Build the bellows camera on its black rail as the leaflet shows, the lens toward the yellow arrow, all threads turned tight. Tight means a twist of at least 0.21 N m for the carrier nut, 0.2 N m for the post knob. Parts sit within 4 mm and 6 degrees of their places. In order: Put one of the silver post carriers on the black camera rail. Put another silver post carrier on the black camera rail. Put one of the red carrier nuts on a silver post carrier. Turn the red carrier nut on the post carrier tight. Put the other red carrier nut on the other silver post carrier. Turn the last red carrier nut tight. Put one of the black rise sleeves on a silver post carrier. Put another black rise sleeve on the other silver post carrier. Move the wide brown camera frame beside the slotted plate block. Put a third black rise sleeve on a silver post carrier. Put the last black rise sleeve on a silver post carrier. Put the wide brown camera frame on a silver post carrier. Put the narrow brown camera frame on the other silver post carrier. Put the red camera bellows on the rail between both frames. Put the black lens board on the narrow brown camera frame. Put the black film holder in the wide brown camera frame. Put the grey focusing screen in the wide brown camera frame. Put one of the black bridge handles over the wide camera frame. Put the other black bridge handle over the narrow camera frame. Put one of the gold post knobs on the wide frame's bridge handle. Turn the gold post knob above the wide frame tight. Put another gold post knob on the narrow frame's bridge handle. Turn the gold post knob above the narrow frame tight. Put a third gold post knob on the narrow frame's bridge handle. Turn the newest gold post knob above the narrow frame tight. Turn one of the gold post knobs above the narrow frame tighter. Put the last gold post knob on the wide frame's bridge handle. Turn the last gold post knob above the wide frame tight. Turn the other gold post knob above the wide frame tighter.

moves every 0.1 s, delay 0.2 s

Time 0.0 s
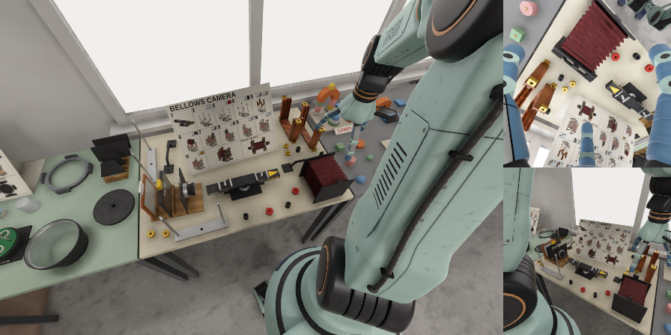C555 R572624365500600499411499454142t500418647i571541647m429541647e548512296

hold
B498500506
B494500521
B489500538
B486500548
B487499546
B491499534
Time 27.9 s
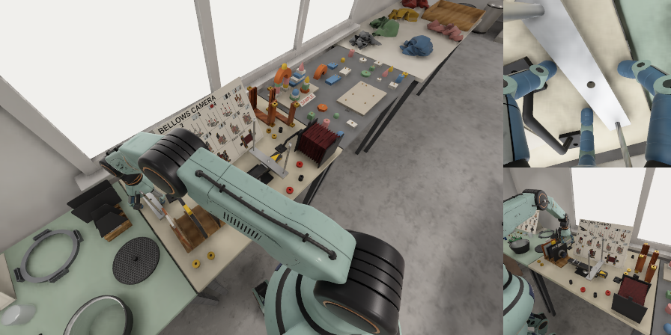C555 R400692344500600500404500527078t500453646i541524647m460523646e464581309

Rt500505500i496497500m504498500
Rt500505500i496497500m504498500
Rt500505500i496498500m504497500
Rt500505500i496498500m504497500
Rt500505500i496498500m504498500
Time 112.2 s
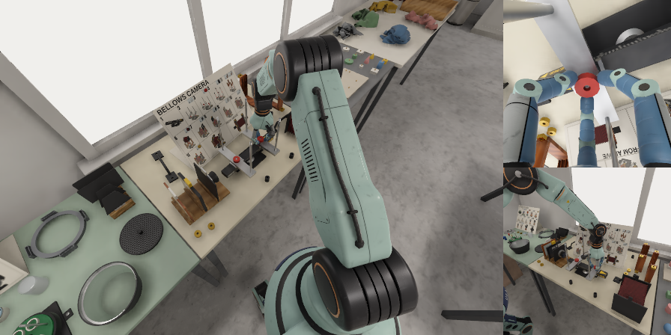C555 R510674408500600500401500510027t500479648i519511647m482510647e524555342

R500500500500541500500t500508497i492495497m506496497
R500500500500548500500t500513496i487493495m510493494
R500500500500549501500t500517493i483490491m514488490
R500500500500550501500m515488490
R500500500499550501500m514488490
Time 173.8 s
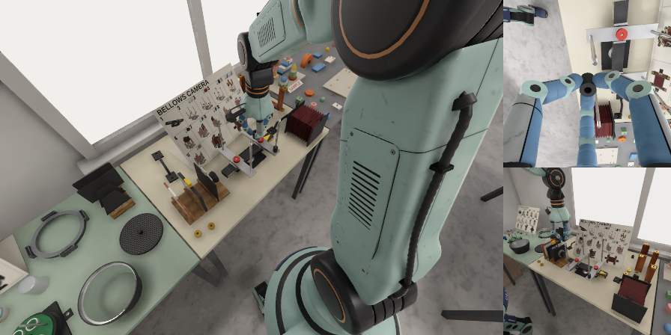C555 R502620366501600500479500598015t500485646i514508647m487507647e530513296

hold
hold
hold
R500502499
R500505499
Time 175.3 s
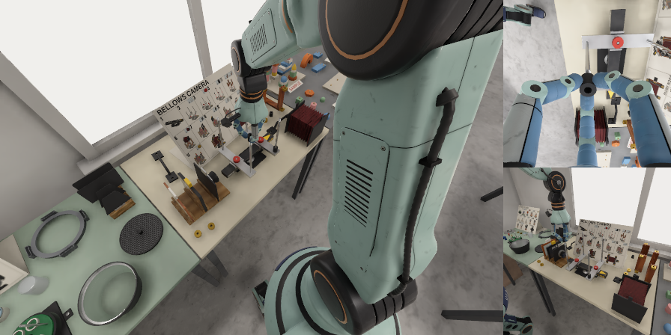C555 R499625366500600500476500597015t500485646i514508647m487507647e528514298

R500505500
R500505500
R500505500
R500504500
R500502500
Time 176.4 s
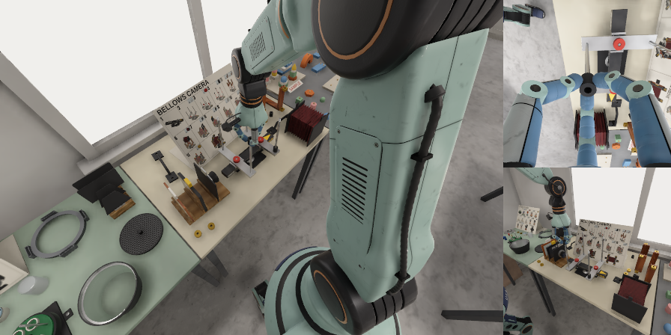C555 R499629366500600500476500597015t500485646i514508647m487507647e527515300

R497518501496500486500
R497518501496500484500
R497517501496500483500
R497517501496500483500
R497517500495500483500
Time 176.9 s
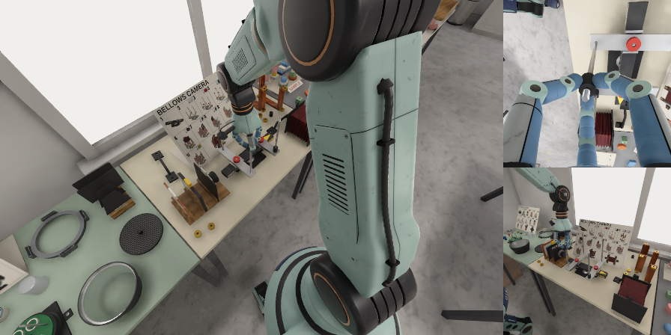C555 R499637366517598494477509597015t500485647i514508646m487507647e520521308

R498518500495500484500
R498521500496500485500
R499526500497500491500i494495498
R500530500
R501532499500500499500
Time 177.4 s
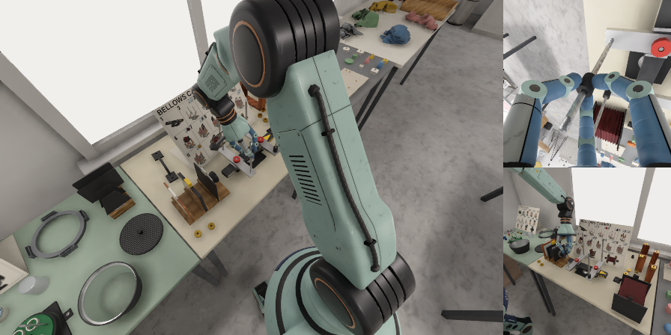C555 R498646366545588487482524595016t500484647i513508645m486507647e507534319

R500532499
R500531500
R500528500
R500523499t500507497i496495498m508497496
R500519500t500506497
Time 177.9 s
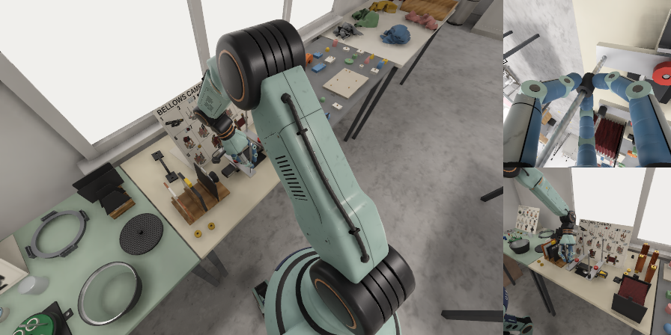C555 R498665366548586486483526595016t500484647i513508646m486507647e501546327

R500513500
R500509500i497496498m507497496
hold
Rt500507497i496496498m508496496
Rt500508496i495495498m509496495
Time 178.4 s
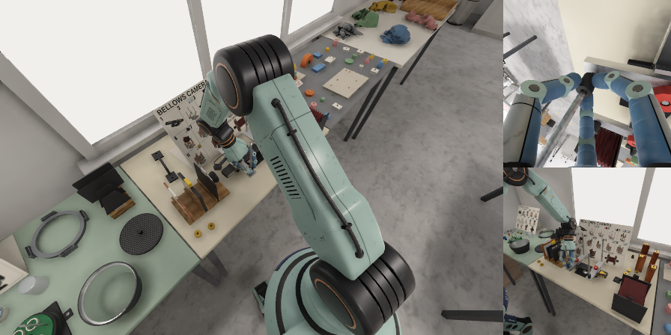C555 R498672366548587486483525595016t500483647i514507646m486507647e500550329

Rm510496495
Rt500506497i496496498m507497496
Rt500502499i499499499m502499499
Rt500499500i501501500m499500500
Rt500497500i503502500m497501500
Rt500495500i505502501m496502500
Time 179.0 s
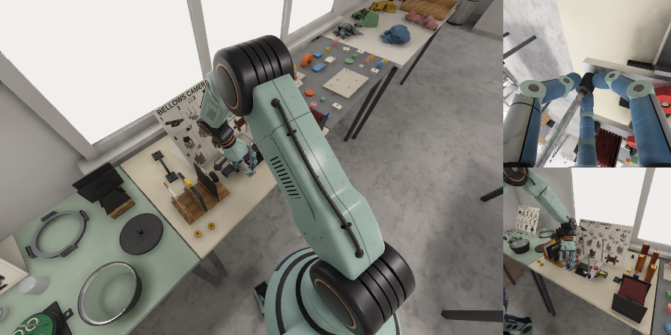C555 R498672366548587486482525595017t500483647i514508646m486508647e500550329

Rt500492500i508505501m493505500
Rt500494500i505503501m495504500
Rt500497500
hold
hold
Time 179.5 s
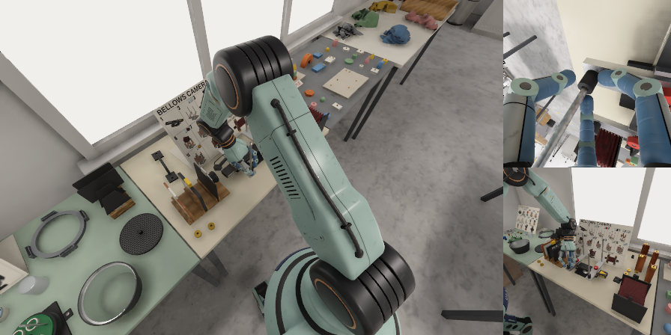C555 R498672366548587486483525595033t500475647i521512647m479512647e500550329

R500499500
hold
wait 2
R494490501
R489479503
R488474503
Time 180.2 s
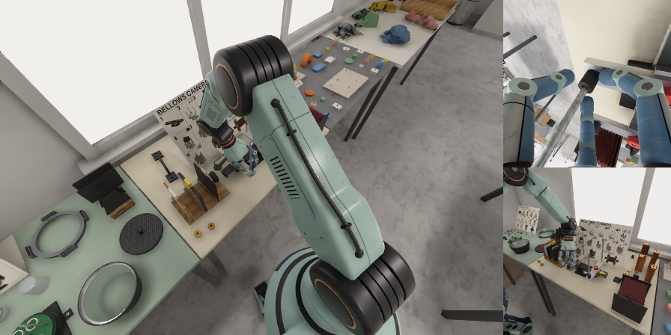C555 R498672366548586486483525595034t500474647i521512647m478512647e500550329

R491472502
R496458502
R500444501
R501438500
R501438499500500502500
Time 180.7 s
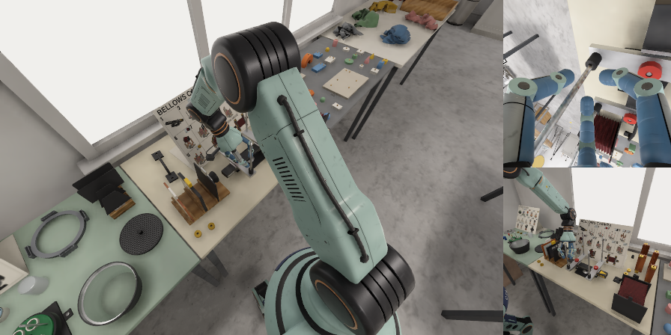C555 R493653368548587486482525595034t500474647i521512647m478513647e503539321

R502444499503499512500
R504454499506498523500
R505467498506497527500
R505480499506497525500
R503489500505498519500
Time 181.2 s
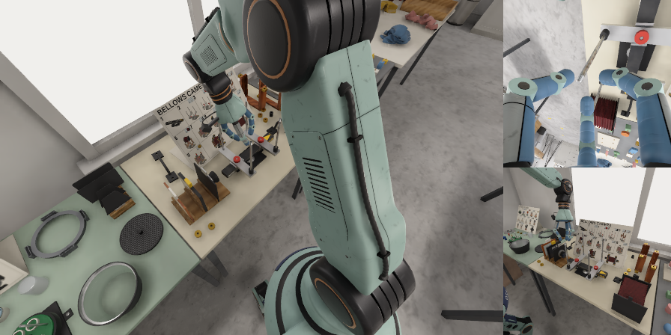C555 R494623367526596493475514596034t500474647i521512647m478513647e519519304

R501492500503499513500
R500496500502499507500
hold
hold
hold
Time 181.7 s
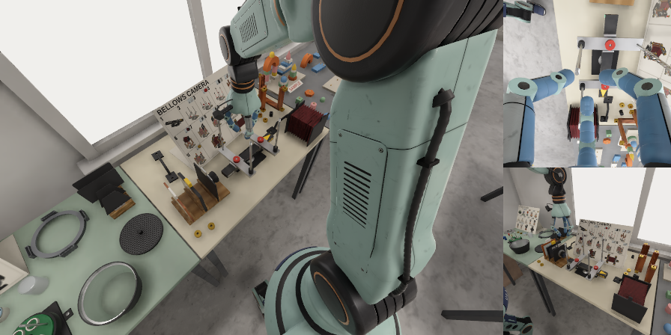C555 R494619368500600500470500595034t500474647i521512647m478513647e527514297

hold
hold
B500498502
B501496505
B502493509
B502489512
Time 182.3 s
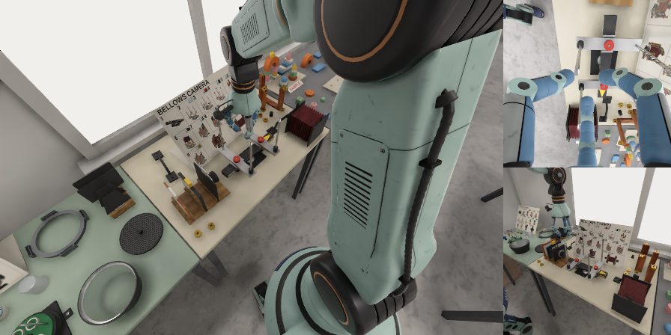C555 R494619368500600500470500595034t500474647i521512647m478513647e527514297

B502486516
B503483519
B504481522
B505478525
B505476528
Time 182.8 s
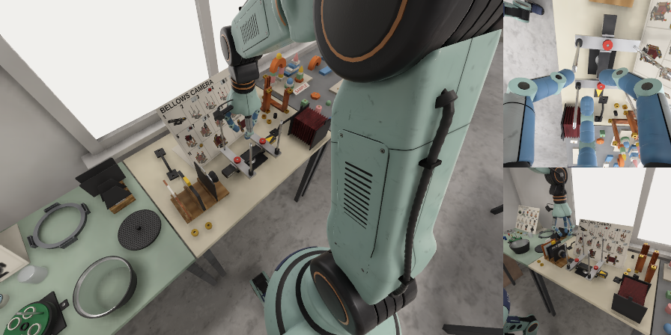C555 R494619368500600500470500595034t500474647i521512647m478513647e527514298

B505473531
B506471534
B507469536
B507467537
B507465539
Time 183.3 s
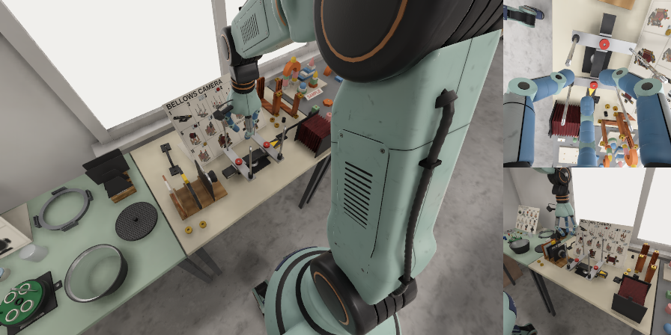C555 R494619368500600500470500595034t500474647i521512647m478513647e526514297

B507465541
B508464543
B508463543
B509461544
B509461545
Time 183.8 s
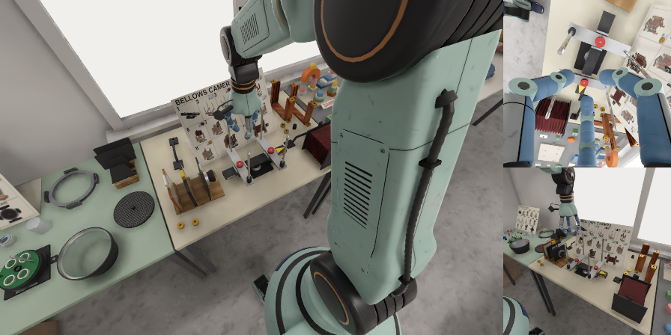C555 R494619368500600500470500595034t500474647i521512647m478513647e527514297

B508461545
B508461545
B508461545
B508462544
B508464542
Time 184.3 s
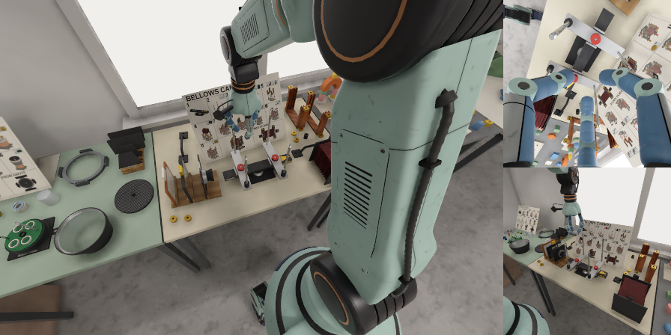C555 R494619368500600500470500595034t500474647i521512647m478513647e527514298

B508464541
B508466539
B507467538
B507469536
B506471534
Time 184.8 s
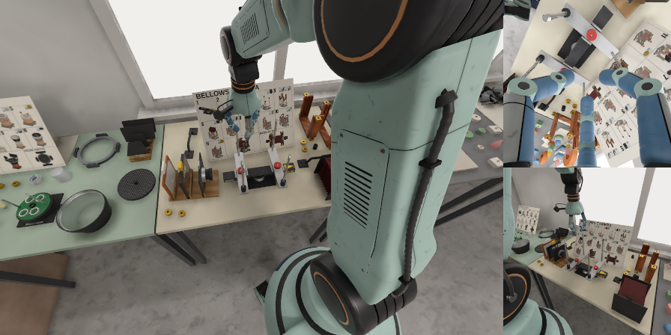C555 R494619367500600500470500595034t500474647i521512647m478513647e526514296

B505473531
B505475528
B505478525
B504481523
B503484519
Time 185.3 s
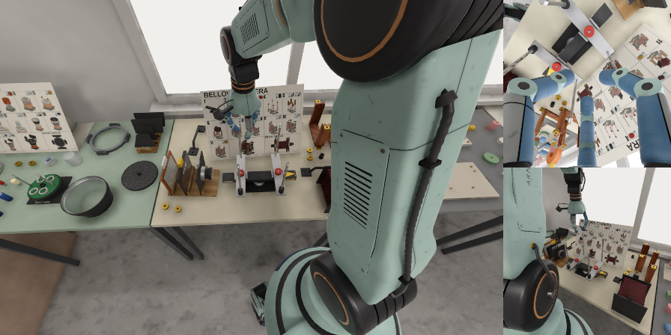C555 R494619367500600500470500595034t500474647i521512647m478513647e526514297

B502486516
B502489512
B502492509
B501495506
hold
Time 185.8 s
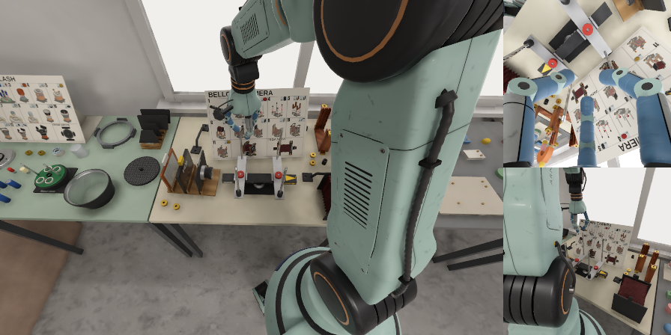C555 R494619367500600500470500595034t500474647i521512647m478513647e527514297

hold
hold
hold
hold
R510501504500498500500t500494500i506504500m494503500
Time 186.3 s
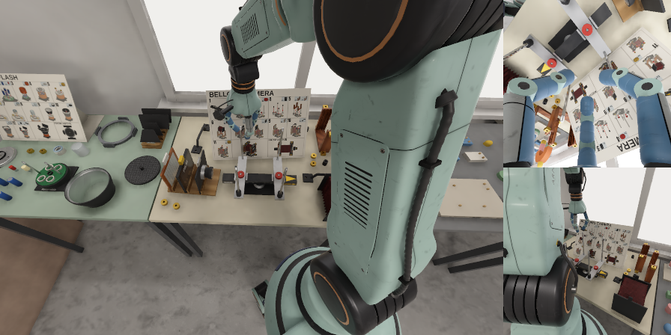C555 R494619367500600500470500595034t500474647i521512647m478513647e527514297

R522502509500495500500t500491500i509505500m491505500
R535504515500492500500
R544505519500490500500
R549505521500489499500
R552505522501489499500
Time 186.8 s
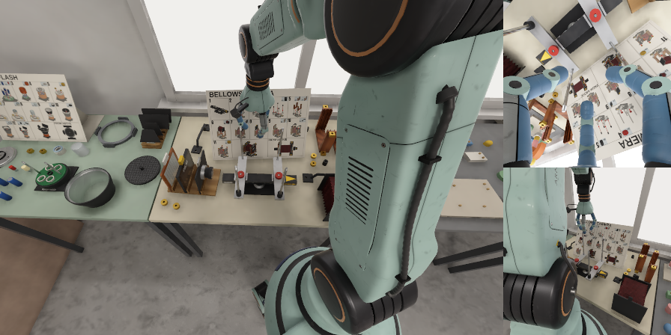C555 R506620372500600500462500592052t500466647i529517647m470517647e529514299

R553505522501488499500
R553507522500488499500
R552512522500489499500
R550519522500489499500
R547525520501489499500
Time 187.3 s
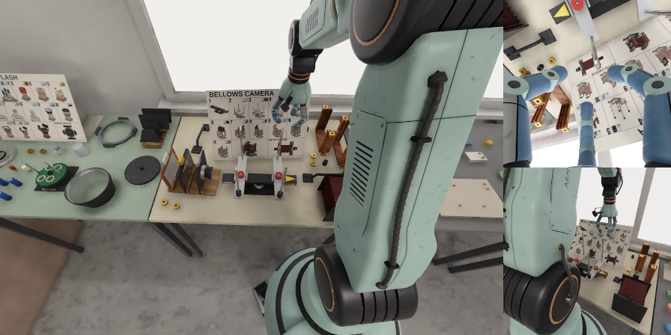C555 R534623384499600500442500582054t500466647i530517647m469518647e537517307

R546530520501490499500
R545531519500490499500
R544531519500490499500
R544532520501490499500
R544531519501490499500
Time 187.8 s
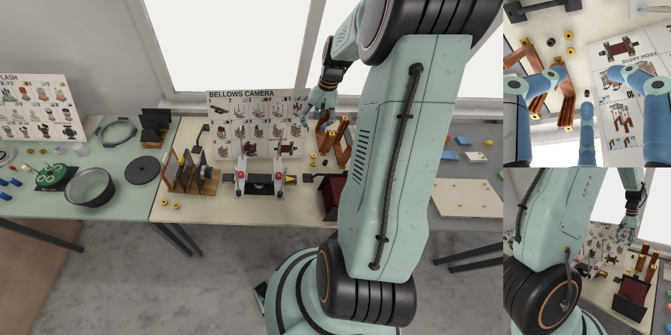C555 R560638395499600499427500568054t500466647i530517647m469518647e547526321

R539528516501491499500
R533523514501493500500
R523517511500495500500
R515512507500497499500
R507506503501498499500
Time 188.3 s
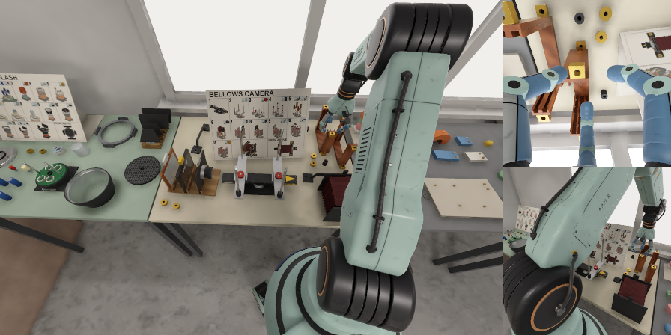C555 R581653404499600500417499556054t500466647i530517647m469518647e559540333

R502501501
hold
hold
R499504501
R499508502
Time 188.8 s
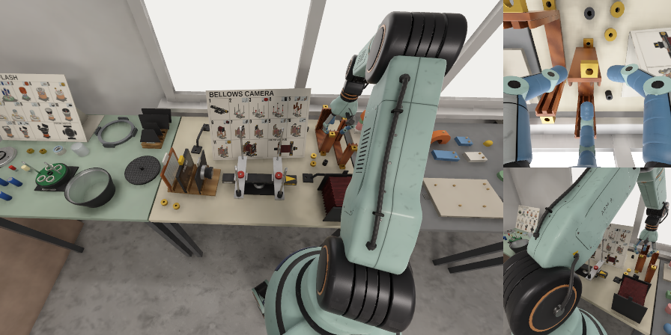C555 R584655405500600500416500554054t500466647i530517647m469518647e561543336

R499512502
R500513501
R500510500
R500506500
R500503500
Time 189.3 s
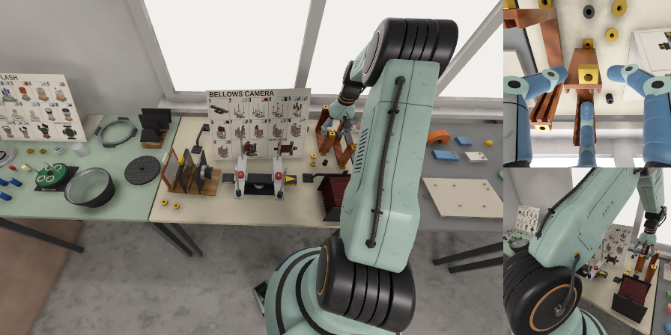C555 R584661406500600500416500554054t500466647i530517647m469518647e561546338

hold
hold
R500500500t500506500i495497500m505497500
hold
Rt500506500i495497500m505497500
Rt500506500i495497500m505497500
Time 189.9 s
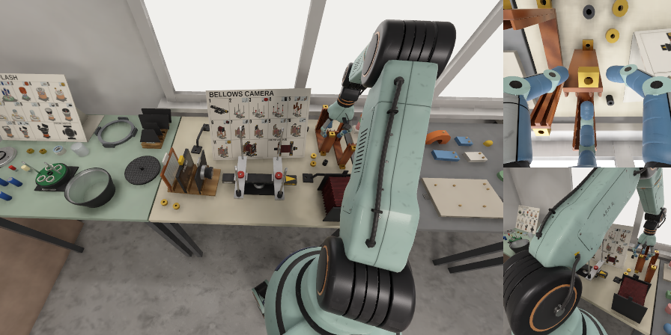C555 R584661406500600500416500554048t500469647i528516647m472516647e561547338

Rt500506500i495497500m505497500
Rt500506500i495497500m505497500
Rt500500499i495497500m505497500
Ri495497500m505497500
Ri499500500m505497500
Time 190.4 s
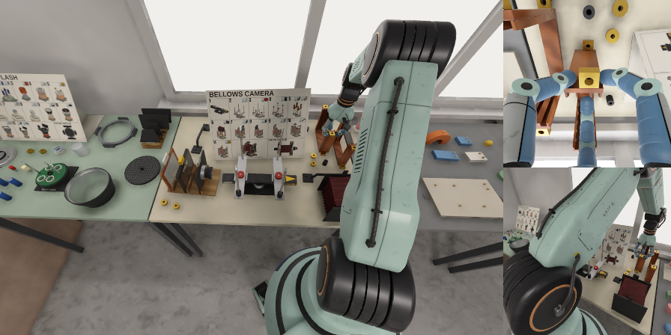C555 R584661406500600500416500554031t500477647i520512647m480512647e561547338

Rm505497499
Rm505497499
Rm505497500
Rm502499500
Rt500508497i488493494m510494494
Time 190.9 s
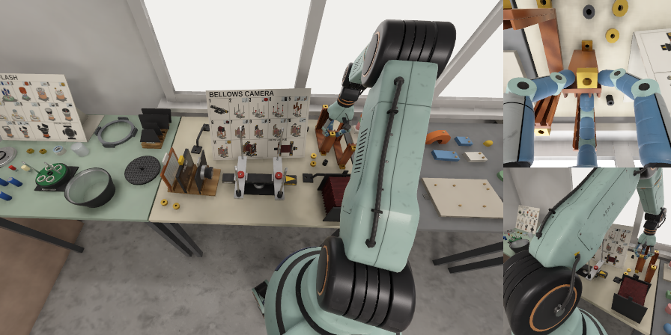C555 R584661406500600500416500554027t500475646i520511647m486508647e561547338

Rt500516493i478487487m520489486
Rt500515494i478488488
Ri480491490
Rt500512495i479489488m520495489
Rt500510495i480488488m516499492
R500500500
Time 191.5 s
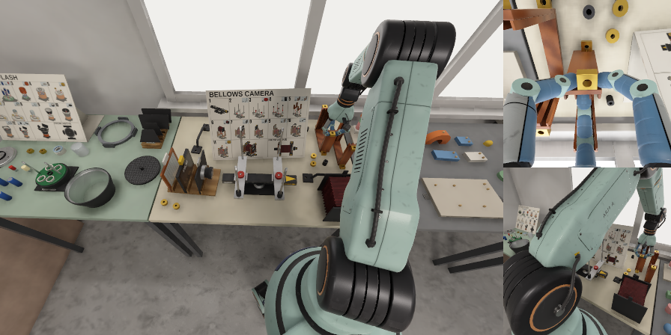C555 R584662406500600500416500554016t500481644i516510645m490501643e561547338

Rm516499492
hold
Ri480487488m516500492
hold
Rm517501493
hold
Rt500509496i480486488m517502493
hold
Ri480486487m517503492
Rt500510495i479485486m519503491
Rt500512494i476483483m521501489
Rt500514492i473481480m524500486
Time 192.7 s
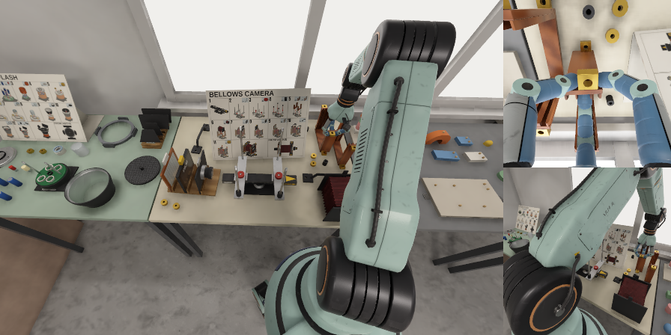C555 R584662406500600500416500554016t500482644i517510646m490502644e561547338

Rt500515492m525499486
Rm524500486
hold
R500499500
R500497500
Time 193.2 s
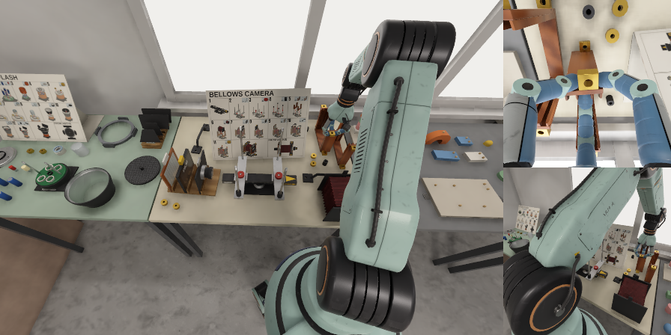C555 R584662406500600500416500554015t500483644i517510646m491503644e561547338

R500493500t500512494i476482482m522502489
R500489500t500507497i481485487m517505493
R500487499i480485487
R500487499t500508496i478485486m518503492
R500489500t500510495i475484483m520501489
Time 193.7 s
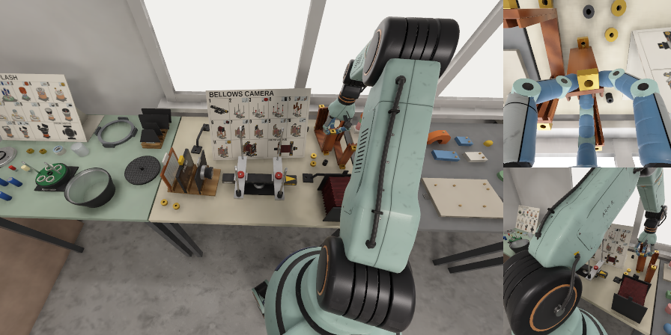C555 R584658405500600500416500554016t500483644i519509646m492504644e561545337

R500492501t500512494i472483480m522499487
R500495500t500513494i470482479m524498486
hold
hold
Rt500512494m523499486
